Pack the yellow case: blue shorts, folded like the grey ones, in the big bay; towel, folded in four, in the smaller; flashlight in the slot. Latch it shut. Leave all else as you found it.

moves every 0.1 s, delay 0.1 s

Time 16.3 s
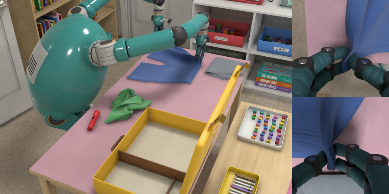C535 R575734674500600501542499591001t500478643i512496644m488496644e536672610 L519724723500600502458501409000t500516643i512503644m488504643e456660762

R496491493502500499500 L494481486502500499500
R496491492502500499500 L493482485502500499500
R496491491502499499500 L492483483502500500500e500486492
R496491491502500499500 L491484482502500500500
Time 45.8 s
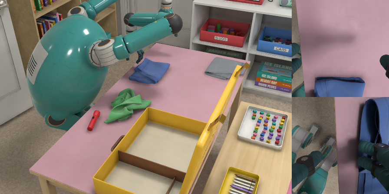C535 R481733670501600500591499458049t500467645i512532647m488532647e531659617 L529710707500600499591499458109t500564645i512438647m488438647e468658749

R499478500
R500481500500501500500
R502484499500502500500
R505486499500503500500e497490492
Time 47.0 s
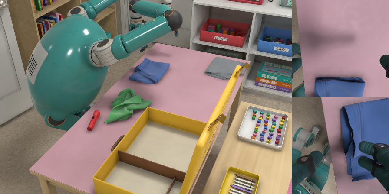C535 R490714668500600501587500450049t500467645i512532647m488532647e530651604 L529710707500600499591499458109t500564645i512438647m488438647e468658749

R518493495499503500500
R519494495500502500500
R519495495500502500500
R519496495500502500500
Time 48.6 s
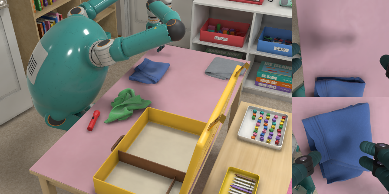C535 R512712659499600501584502446055t500463645i512535647m488535647e532656584 L529710707500600499591499458109t500564645i512438647m488438647e468658749

R509516478501495502500
R509517480501495502500
R508520482501494503500
R507521485501494503500
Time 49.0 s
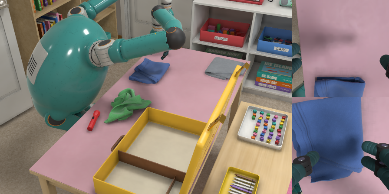C535 R516719650496600502588505452058t500462645i512537647m488537646e530661573 L529710707500600499591499458109t500564645i512438647m488438647e468658749

R505522490501495502500
R504522494501496501500
R502523496
R501523497
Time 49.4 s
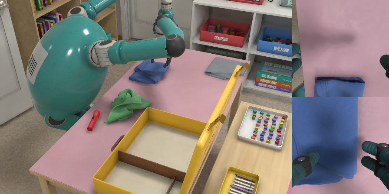C535 R518728646492600503591508458058t500462645i512537647m488537646e530665569 L529710707500600499591499458109t500564645i512438647m488438647e468658749

R501522499500500501500
R501519500
R500512500
hold
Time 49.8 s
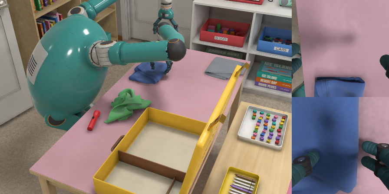C535 R518736646491600503591509458058t500462645i512537647m488537646e531669570 L529710707500600499591499458109t500564645i512438647m488438647e468658749

hold
hold
hold
R500502500
R500503500
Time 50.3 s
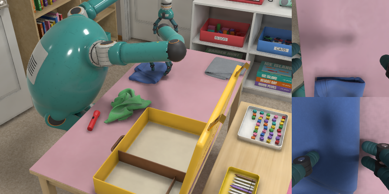C535 R518738646492600503590509458058t500462645i512537647m488537646e531669570 L529710707500600499591499458109t500564645i512438647m488438647e468658749

R500503500
R500503500
R500504500
R499504500
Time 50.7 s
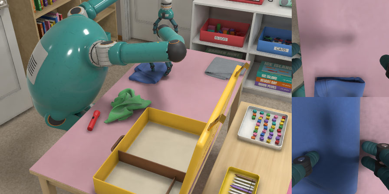C535 R518739646492600503590509458058t500462645i512537647m488537646e532670570 L529710707500600499591499458109t500564645i512438647m488438647e468658749

R499504500
hold
R500501500
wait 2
R500501500
R500502500
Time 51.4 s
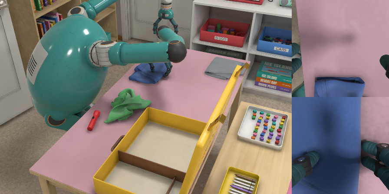C535 R518740646491600503590509458058t500462645i512537647m488537646e532670570 L529710707500600499591499458109t500564645i512438647m488438647e468658749

R500502500
R500502500
R500502500
hold
R499502500
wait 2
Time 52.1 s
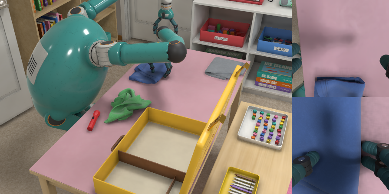C535 R518741646492600504590509458058t500462645i512537646m488537646e532671570 L529710707500600499591499458109t500564645i512438647m488438647e468658749

Rt500504500i500496500m500496500
R500502500500500500500t500505500i500495500m500495500
hold
Rt500505500i500495500m500495500
R500503500i500495500m500495500
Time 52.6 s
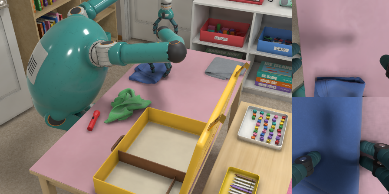C535 R517741646491600504590509458051t500465645i512532647m488533647e532671570 L529710707500600499591499458109t500564645i512438647m488438647e468658749

Rt500505500i500495500m500495500
Rt500501500i500495500m500495500
Ri500495500m500495500
R501502499i500495500m500495500
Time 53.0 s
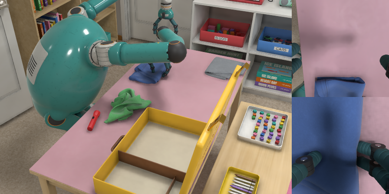C535 R517741646491600504590510459046t500465645i512528647m488528646e532671570 L529710707500600499591499458109t500564645i512438647m488438647e468658749

Rt500501500i500495500m500495500
Ri500495500m500495500
R500503500t500501500i500495500m500495500
Ri500495500m500495500
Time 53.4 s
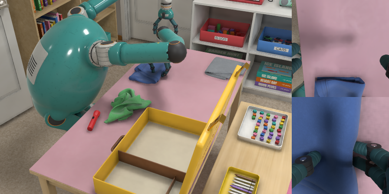C535 R517741646491600504590510458041t500465645i512523647m488523647e532671570 L529710707500600499591499458109t500564645i512438647m488438647e468658749

Ri500495500m500495500
Ri500495500m500495500
Ri500494500m500495500
Rt500501500i500494500m500495500
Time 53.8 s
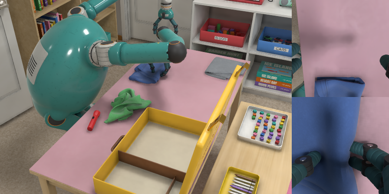C535 R517741646491600504590510458036t500465645i512518647m488517647e532671570 L529710707500600499591499458109t500564645i512438647m488438647e468658749

Ri500494499m500494499
Rt500500501i500493499m500494499
Ri500493499m500494499
Rm500495500
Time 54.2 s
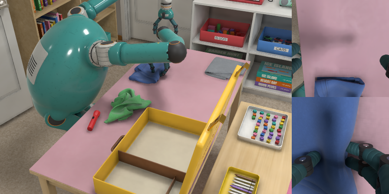C535 R517741646491600504590510458032t500464646i512513647m488513647e532671570 L529710707500600499591499458109t500564645i512438647m488438647e468658749

Rt500501500i500494500m500495500
Ri500494500m500495500
R500502499i500494500m500494500
Rt500501500i500492499m500493499
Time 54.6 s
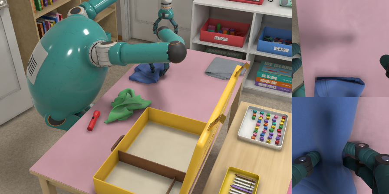C535 R518741646491600504590510458029t500463646i512509648m488509648e532671570 L529710707500600499591499458109t500564645i512438647m488438647e468658749

R500503500i500492499m500493499
Rt500501500m500492499
Rt500515497i500488494m500489494
Rt500529491i500479487m500480488
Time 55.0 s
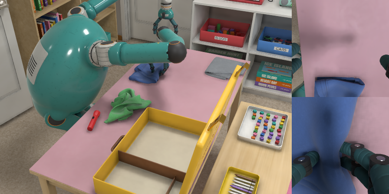C535 R518741646491600504590510458025t500462645i512504648m488504648e532671570 L529710707500600499591499458109t500564645i512438647m488438647e468658749

Rt500539485i500473482m500474483
Ri500477486
R501502499t500531488m500479488
hold
R501503499
Rm500479486
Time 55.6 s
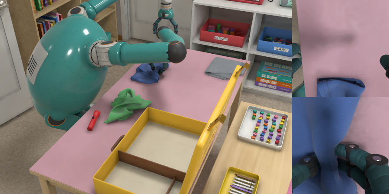C535 R517741646491600504590510458007t500472643i512496644m488497644e532671570 L529710707500600499591499458109t500564645i512438647m488438647e468658749

Rt500532487i500479486
hold
hold
hold
hold
R501502499
hold
R501503499
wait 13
R500497499499500498500
R499491500
R498487501499500497500
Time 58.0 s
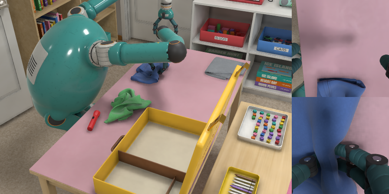C535 R517740646492600504591508458007t500472643i512496644m488497644e532670570 L529710707500600499591499458109t500564645i512438647m488438647e468658749

R498484501498500497500
R498482501498500497500
R498481501498500497500
R497480502498500497500
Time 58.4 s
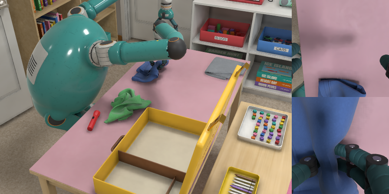C535 R516732646497600501591503458007t500472643i512496644m488497644e532666572 L529710707500600499591499458109t500564645i512438647m488438647e468658749

R496480502498500497500
R496479502i500478486
R496478502
R495477502500500499500m500478487
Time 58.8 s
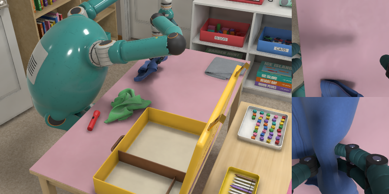C535 R515724647500600500591500458007t500473643i512497644m488497644e531663574 L529710707500600499591499458109t500564645i512438647m488438647e468658749

R494477503e497487504
R494477503m500478486e496485504
R494477503e497488504
R495477502
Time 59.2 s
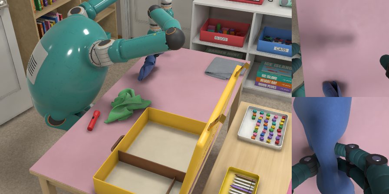C535 R513714648501600500591499458007t500472644i512496644m488497645e530658575 L529710707500600499591499458109t500564645i512438647m488438647e468658749

R496477502
R499477501500498501500
R500478500500497501500
R503478499500496500500
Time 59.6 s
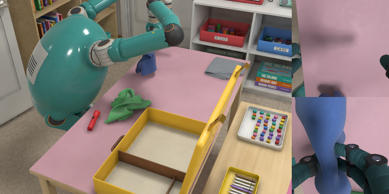C535 R511703649500600500592500460007t500472644i512496644m488497645e529654576 L529710707500600499591499458109t500564645i512438647m488438647e468658749

R504479498500495500500
R506480497500495500500
R507480496500496500500
R508482496499496500500
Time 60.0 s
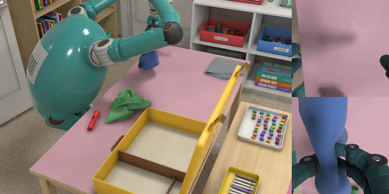C535 R513695648501600500594499466007t500472644i512496644m488497645e528652576 L529710707500600499591499458109t500564645i512438647m488438647e468658749

R509483496499496500500
R510484496500496500500
R510485495500496500500
R509486495500496500500
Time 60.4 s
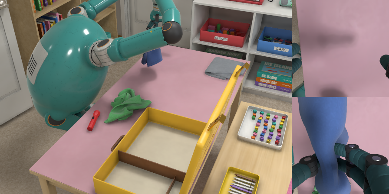C535 R517688646500600500596499471007t500472644i512496644m488497645e527651575 L529710707500600499591499458109t500564645i512438647m488438647e468658749

R508488496500497500500
R505493497
R502498499
hold
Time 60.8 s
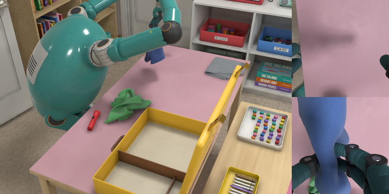C535 R520684644500600500597500475007t500473644i512496644m488497645e526650574 L529710707500600499591499458109t500564645i512438647m488438647e468658749

hold
hold
hold
hold
